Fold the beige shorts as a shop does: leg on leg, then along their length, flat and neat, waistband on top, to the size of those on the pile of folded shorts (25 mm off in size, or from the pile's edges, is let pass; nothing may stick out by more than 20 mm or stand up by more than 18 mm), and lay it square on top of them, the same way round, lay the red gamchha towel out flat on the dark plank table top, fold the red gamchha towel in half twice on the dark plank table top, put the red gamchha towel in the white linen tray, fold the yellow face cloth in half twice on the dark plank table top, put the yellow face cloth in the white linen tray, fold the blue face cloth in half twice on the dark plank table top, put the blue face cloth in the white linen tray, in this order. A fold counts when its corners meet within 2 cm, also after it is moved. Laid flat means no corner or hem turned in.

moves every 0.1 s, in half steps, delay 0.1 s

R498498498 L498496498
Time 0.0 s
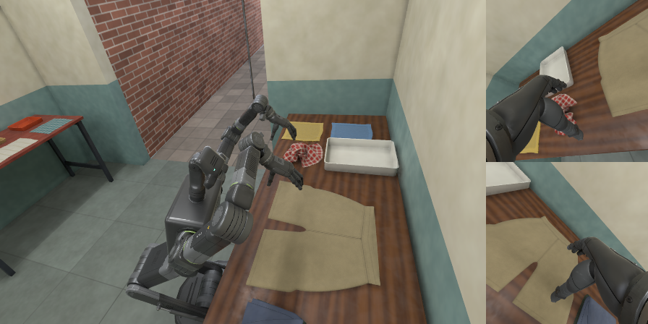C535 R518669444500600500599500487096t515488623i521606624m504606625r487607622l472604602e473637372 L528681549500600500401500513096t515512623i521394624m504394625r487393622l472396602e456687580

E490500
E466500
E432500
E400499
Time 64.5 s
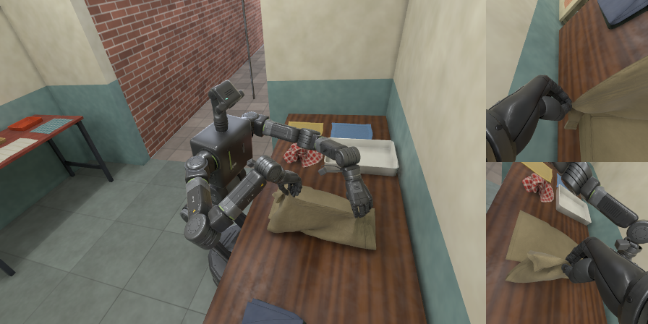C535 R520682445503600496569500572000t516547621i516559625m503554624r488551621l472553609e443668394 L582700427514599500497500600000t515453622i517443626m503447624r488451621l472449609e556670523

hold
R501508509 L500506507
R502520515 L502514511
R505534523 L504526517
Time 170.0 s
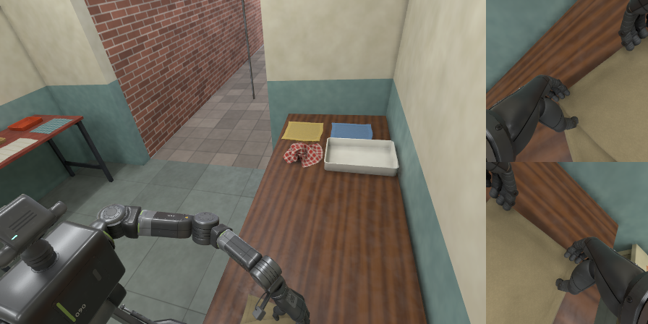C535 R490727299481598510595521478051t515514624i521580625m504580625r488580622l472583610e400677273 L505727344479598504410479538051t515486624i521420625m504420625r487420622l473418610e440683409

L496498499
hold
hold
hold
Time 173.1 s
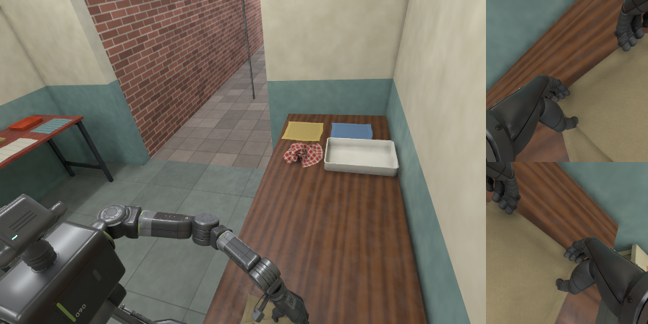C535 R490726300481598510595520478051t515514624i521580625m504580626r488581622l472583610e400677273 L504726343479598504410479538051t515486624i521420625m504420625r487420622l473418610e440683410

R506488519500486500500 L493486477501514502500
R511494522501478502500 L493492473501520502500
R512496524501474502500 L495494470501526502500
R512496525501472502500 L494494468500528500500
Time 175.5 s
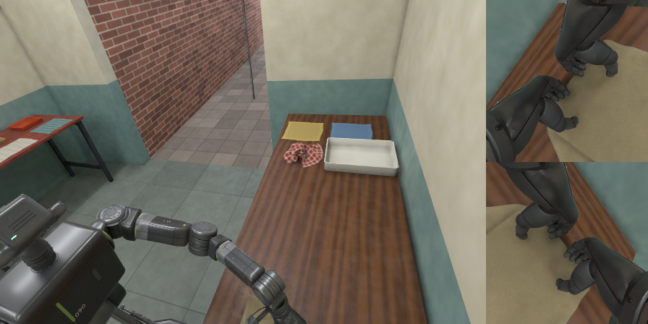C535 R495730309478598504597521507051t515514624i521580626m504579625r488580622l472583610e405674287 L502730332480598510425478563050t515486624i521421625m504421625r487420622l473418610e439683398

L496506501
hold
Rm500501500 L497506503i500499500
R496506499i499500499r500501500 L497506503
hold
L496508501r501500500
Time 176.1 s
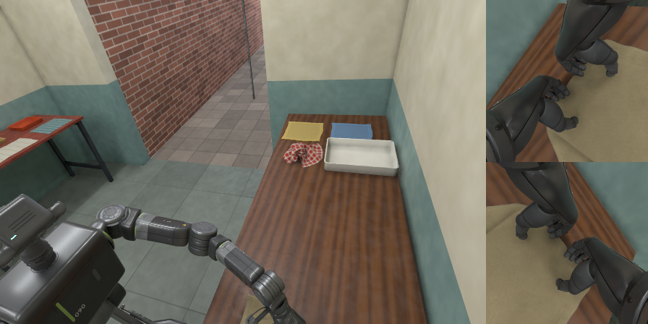C535 R495730309479598504598521507051t515514624i521580625m504579625r488580622l472583610e405674286 L502730332481598510425479563050t515486624i521420625m504420625r487420622l473418610e439683399

R494506500m500502501r499501500
hold
R496506499
Ri500500501
Rm499502501 Lr499500500
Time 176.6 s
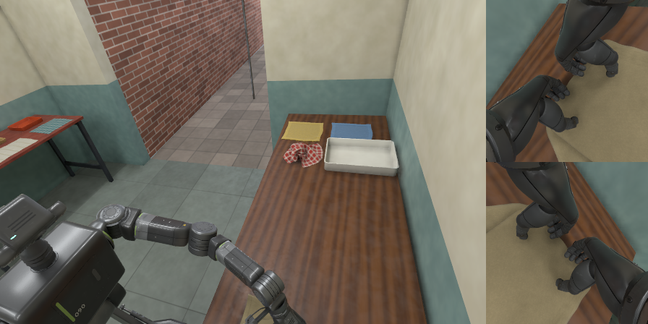C535 R495730309479598504598521507051t515514624i521580625m504580625r487580622l472583610e405674286 L502730332481598509425479563050t515486624i521420625m504421625r488420622l473418610e439683399

Lm500498500
Ri500501500
R496504499m500502501 L497504503
R495490497r500501500 L497490503
R495472497i501501500 L497474505
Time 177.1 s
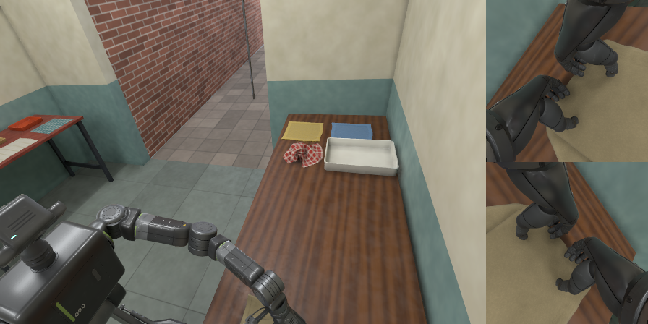C535 R495730309479598504598521507051t515514624i521580625m504580625r487580622l472583610e405674286 L502730332481598510425479563051t515486624i521420625m504420625r487419622l473418610e439683399

R494450494m500502501 L499452509m499499501
R491436492 L499434511
R487432487i500499500m500499499r500499500 L497430516i500501500m500501500
R483438487 L494438519499502498500
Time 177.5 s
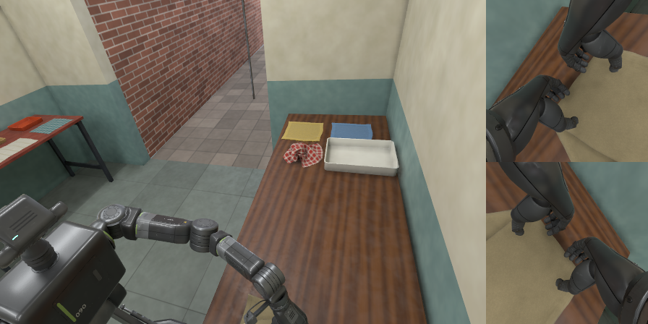C535 R494721308478597504597522507052t515514624i521581625m504582626r487581622l472583610e405671284 L502721334480597510425478563052t515486624i521420625m503419626r487419622l473418610e440680400

R478444484499498498500 L492446528
R474446483499498496500 L492446534497502497500m500501500
R469448481501496496500 L488446542497504497500
R462450481500496494500e477480442 L483450545497504497500
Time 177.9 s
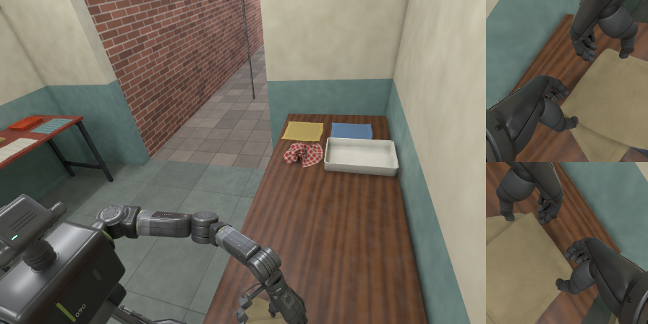C535 R490710305480598503598520508051t515514624i521580625m504580625r487580622l472583610e403666276 L501711340482598509425480564051t515486624i521420625m504420626r487419622l473418610e441677406

R453452479500496494500 L479452553498504494500
R449456479499494492500 L475456561498504492500
R444460476499494492500 L474458567496506493500e492498578
R439462475499494492500 L471462572496508493500
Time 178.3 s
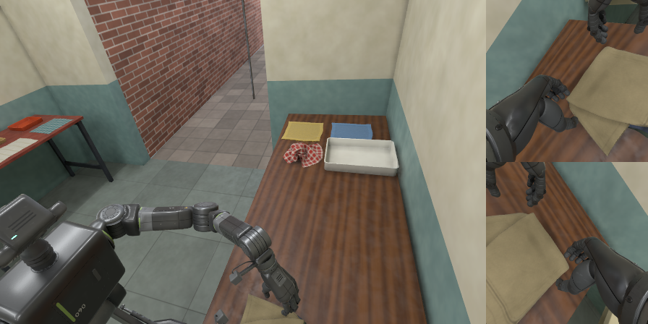C535 R482701301485599502598515511051t515514624i521580625m504580625r487580622l472583610e397663263 L498702350487599508427485566050t515486624i521420625m504420626r487419622l473418610e441676418

R433466474499494492500 L469466579495508491500
R430470472499492490500 L466470583495508491500
R422476468498490488500 L463476592493508492500
R421480469500490487500 L461478593492508490500
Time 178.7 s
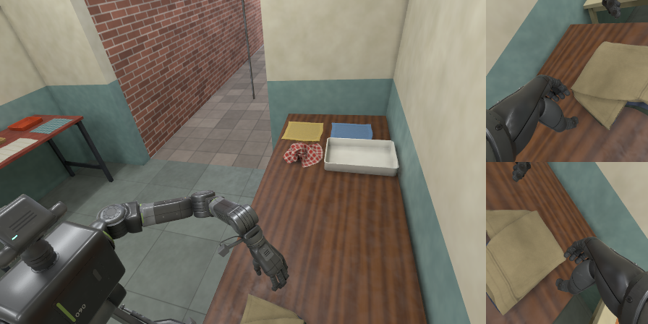C535 R469695296492600500598508516051t515514624i521580625m504580625r487580622l472583610e387663249 L492696366493600505430492571050t515486624i521420625m504420626r487419622l473418610e437677436

R430488472501492489500 L465486581495508491500
R447494479500494494500e452500461 L474490561496506493500
R471496488 L486496534
hold
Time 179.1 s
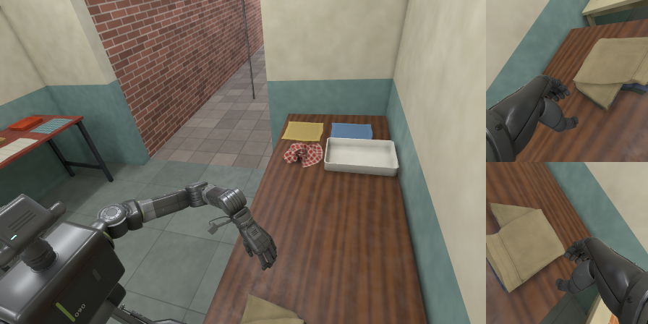C535 R457693291499600500598501521051t515514624i521580625m504580625r487580622l472583610e375664238 L486693380499600501433499574050t515486624i521420625m504420626r487419622l473418610e429678453

R497500499500500500500
hold
hold
hold
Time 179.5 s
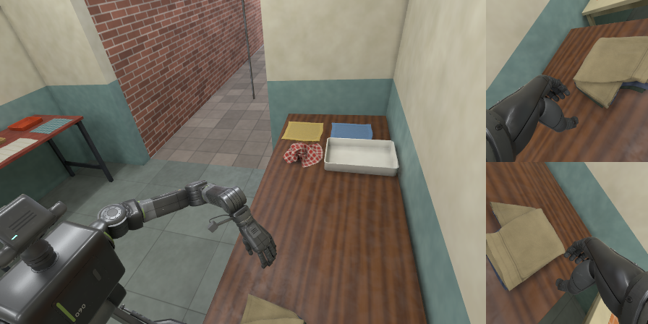C535 R457693291499600500598501521051t515514624i521580625m504580625r487580622l472583610e374664237 L486693381499600501433499574050t515486624i521420625m504420626r487419622l473418610e428678454

hold
hold
L497498499
hold
L496498499
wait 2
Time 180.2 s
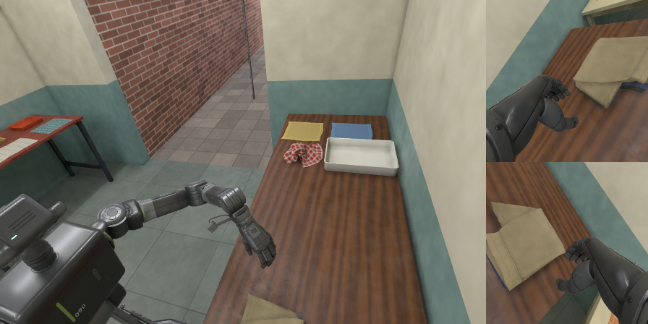C535 R457693291499600500598501521051t515514624i521580625m504580625r487580622l472583610e374664237 L486693381499600501433499574050t515486624i521420625m504420626r487419622l473418610e428678454

B500501500
B500503500
B501507500
B501511500
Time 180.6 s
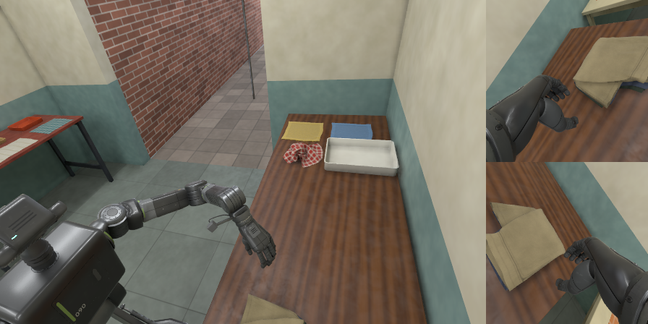C535 R457693291499600500598501521051t515514624i521580625m504580625r487580622l472583610e374664238 L486693382499600501433499574050t515486624i521420625m504420626r487419622l473418610e428678455

B501515500
B501518500
B502522500
B502526500
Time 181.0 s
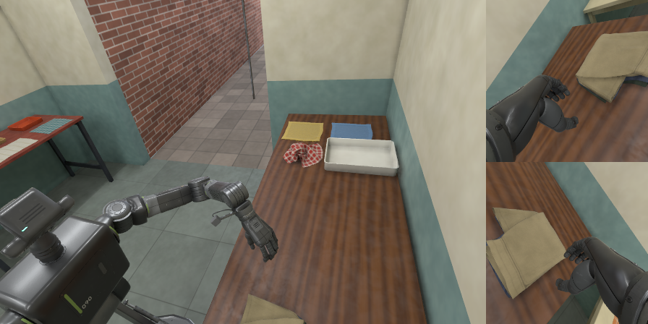C535 R459693297499600500598501521051t515514624i521580625m504580625r487580622l472583610e376664243 L489693388499600501433499574050t515486624i521420625m504420626r487419622l473418610e430678460

B502529500
B502532500
B502536500
B503539500
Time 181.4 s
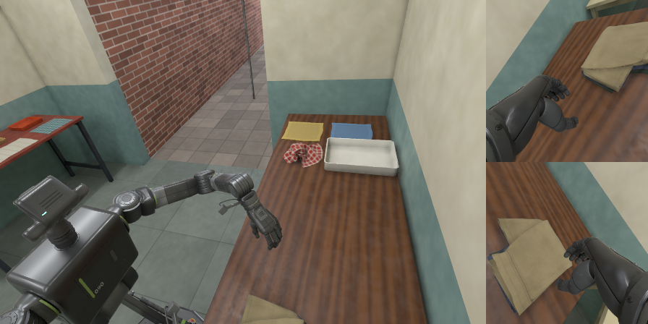C535 R464693309499600500598501521051t515514624i521580625m504580625r487580622l472583610e381664254 L494693400499600501433499574050t515486624i521420625m504420626r487419622l473418610e435678471

B503542500
B503545500
B503548500
B504550500
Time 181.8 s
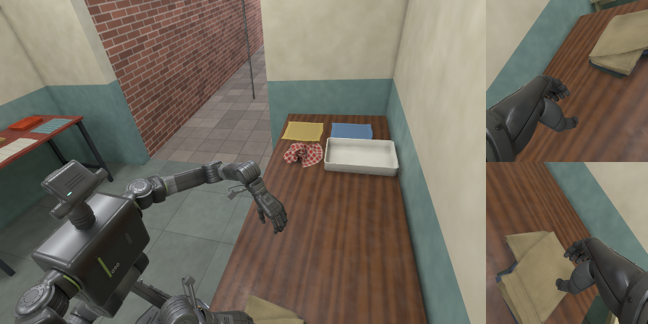C535 R471693326499600500598501521051t515514624i521580625m504580625r487580622l472583610e387664271 L500693417499600501433499574050t515486624i521420625m504420626r487419622l473418610e441678488

B504553499
B504555499
B504559500
B504560500
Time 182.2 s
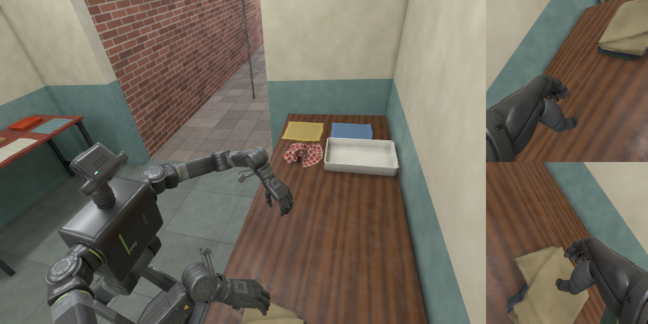C535 R480693348499600500598501521051t515514624i521580625m504580625r487580622l472583610e396664292 L509693438499600501433499574050t515486624i521420625m504420626r487419622l473418610e450678509

B505561500
B505564500
B505566500
B505568500
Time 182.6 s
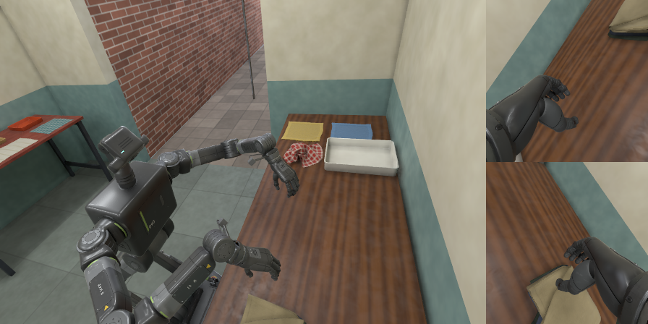C535 R490693372499600500598501521051t515514624i521580625m504580625r487580622l472583610e406664316 L519693463499600501433499574050t515486624i521420625m504420626r487419622l473418610e460678533

B505568500
B505570500
B505569499
B505571500
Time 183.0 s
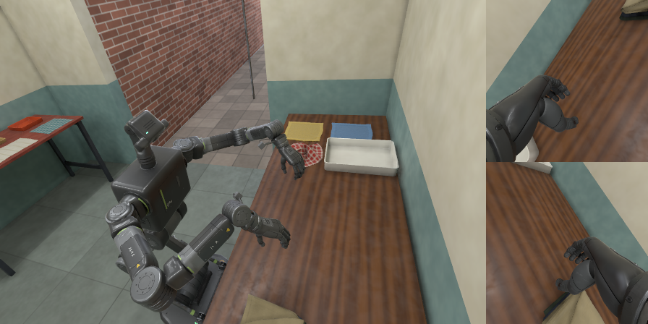C535 R501693400499600500598501521051t515514624i521580625m504580625r487580622l472583610e417664344 L531693491499600501433499574050t515486624i521420625m504420626r487419622l473418610e471678561

B505572500
B505573500
B505572499
B505572500
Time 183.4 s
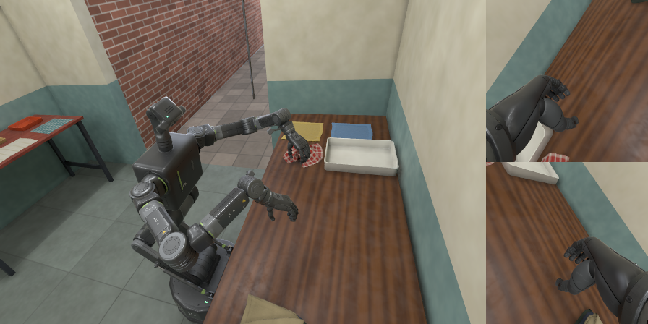C535 R513693429499600500598501520051t515514624i521580625m504580625r487580622l472583610e428664372 L542693519499600501433499574050t515486624i521420625m504420626r487419622l473418610e483678589

B505572500
B505572500
B505570500
B505569500
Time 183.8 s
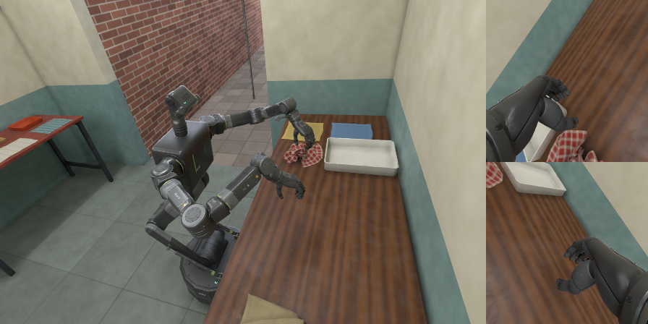C535 R524693458499600500598501520051t515514624i521580625m504580625r487580622l472583610e440664401 L554693548499600501433499574050t515486624i521420625m504420626r487419622l473418610e494678618

B505569500
B505567499
B505566500
B504564500
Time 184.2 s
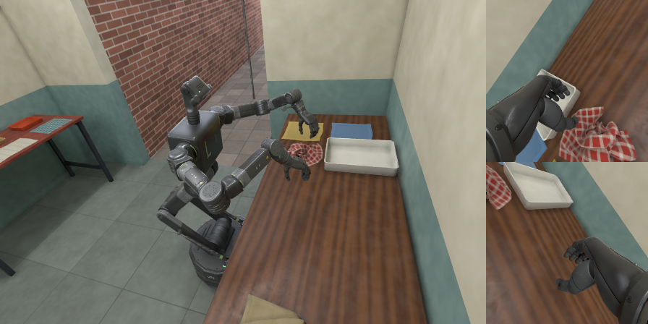C535 R536693485499600500598501520051t515514624i521580625m504580625r487580622l472583610e451664428 L565693575499600501433499574050t515486624i521420625m504420626r487419622l473418610e506678645

B504562500
B504560499
B505559500
B504557500
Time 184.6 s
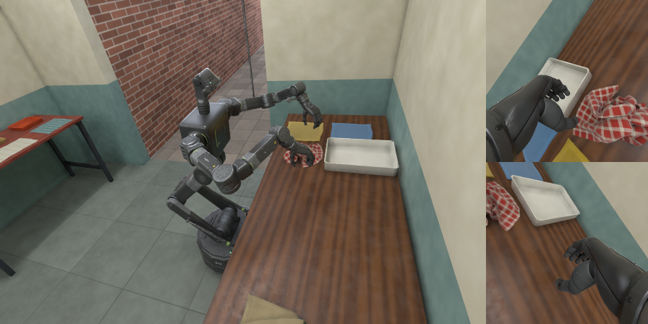C535 R545693509499600500598501520051t515514624i521580625m504580625r487580622l472583610e461664453 L575693600499600501433499574050t515486624i521420625m504420626r487419622l473418610e516678670

B504554500
B504551500
B504548500
B503546500
